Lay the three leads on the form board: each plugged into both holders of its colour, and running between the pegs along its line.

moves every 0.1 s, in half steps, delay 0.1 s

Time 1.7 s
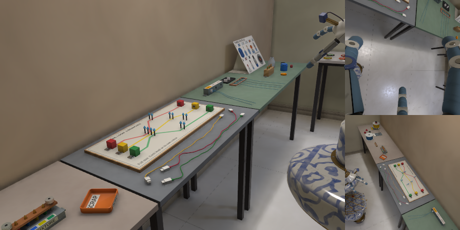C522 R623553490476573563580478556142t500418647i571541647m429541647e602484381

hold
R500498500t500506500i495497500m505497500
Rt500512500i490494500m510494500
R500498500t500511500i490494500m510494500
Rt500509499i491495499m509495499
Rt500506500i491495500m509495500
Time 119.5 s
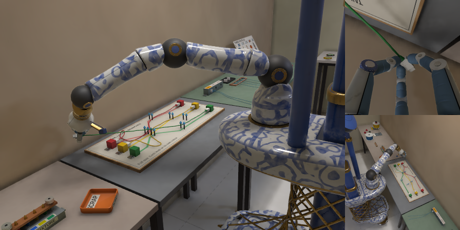C522 R403621501466576555422509439012t500488645i516509646m490503644e499546486

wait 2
R500498500500500500500
hold
R502498497
R506496487501496498500
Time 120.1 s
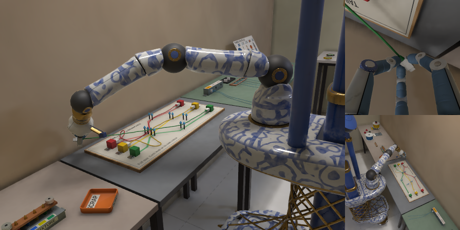C522 R403622501466576555422510438012t500488645i516509646m490503644e499547486

R513494475501490498500
R527486455499480502500e515436510
R541478441497472505500e526410518
R555476431497466505500
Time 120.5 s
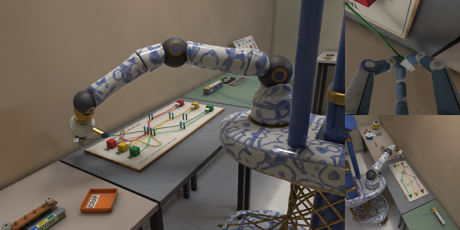C522 R407620494460576552428509431012t500488645i516509646m490503644e502535487

R565482428495464504500
R571486430495462504500
R578490435496460502500
R583492444497460500500
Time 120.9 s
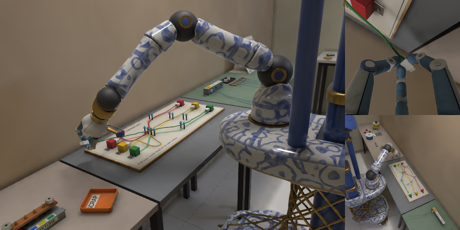C522 R420617479445575537449505414012t500489645i516509646m490503644e511516487

R588494452496460499500e547438513
R588496462495460497500
R588498469495462497500
R579498477495466497500
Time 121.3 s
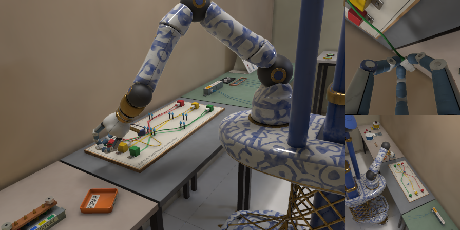C522 R437615469437576518475503403012t500489645i516509646m490503644e521505490

R568496487495472497500
R550496508497484490500
R538496529496496485500
R532496552496506475500
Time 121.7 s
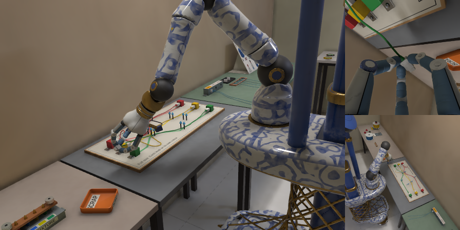C522 R450615468438579506491501400012t500489645i516509646m490503644e528498494

R532494569493512468500e535476510
R530490575491514467500e529486542
R533494579491514464500e519500574
R534498577490514461500e511514593
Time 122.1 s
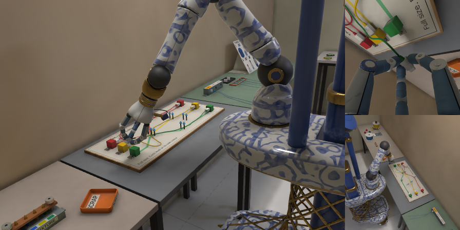C522 R457613482456590506483499401012t500489645i516509646m490503644e534495501

R530504572492512460500
R521518564492508460500
R510532551492504460500m508498496
R502542538494502464500
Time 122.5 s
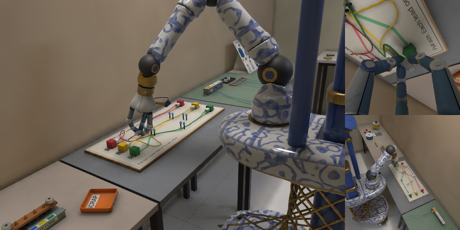C522 R463616496483599503476499403012t500489645i516509646m490503644e531503518

R496546527495500469500
R495546514497500480500
R495544504500500490500
R495538497
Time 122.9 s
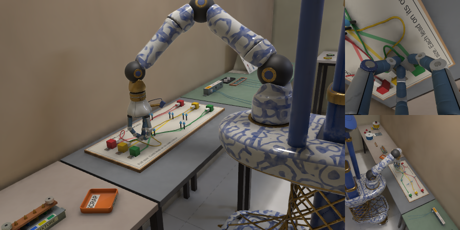C522 R463625501502600499476500403012t500489645i516510646m490503644e523514523

R495532494500500500500
R498520496
hold
R500500500
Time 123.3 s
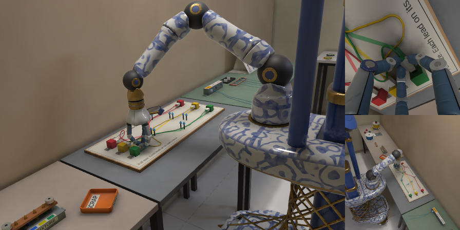C522 R463631500503600499476500403012t500489645i516510646m490503644e521517522

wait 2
R500498500
hold
R500496500
hold
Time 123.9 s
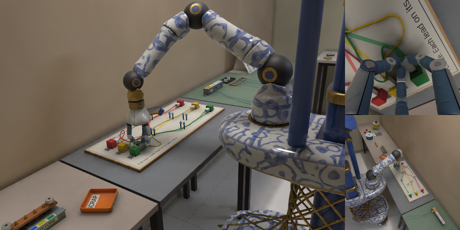C522 R462631500502600499476500403012t500489645i516510646m490503644e521517522

hold
hold
R497502498500500493500
R492504494499500487500
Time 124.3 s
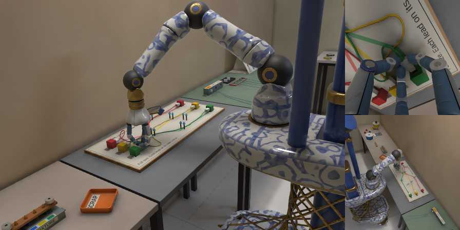C522 R462630500504600500476501403012t500489645i516510646m490503644e520518522

R491504491
R496502492
R497500493
R496500492
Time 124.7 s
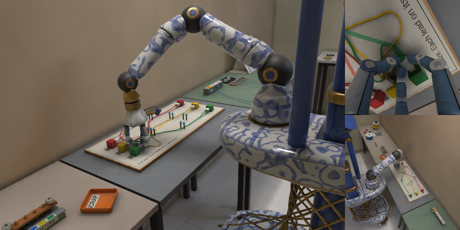C522 R461631498508600499476501403012t500489645i516510646m490503644e518520521

R496500492
R494500491t500508496m509500496
hold
hold
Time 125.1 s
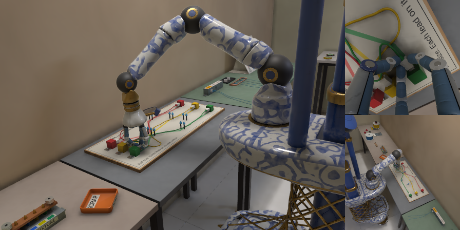C522 R460631497508600499476501403012t500488645i516508646m490502644e517521521

hold
R494498491t500512493i483491490m512498494
R492498487i482490490m513497494
R490500483t500513493i481491490
R489500480t500513493m512498494
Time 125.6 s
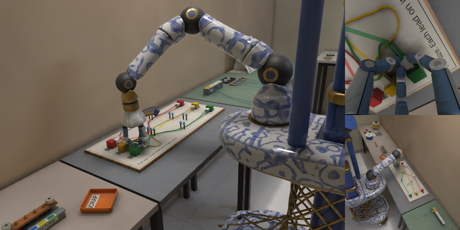C522 R460631497508600500476502403011t500487645i517507646m491501643e517521520

R488500479497498500500
R488498482
R488498482i481494490m511501495
R491498484499500502500t500514493i480493490m512499493
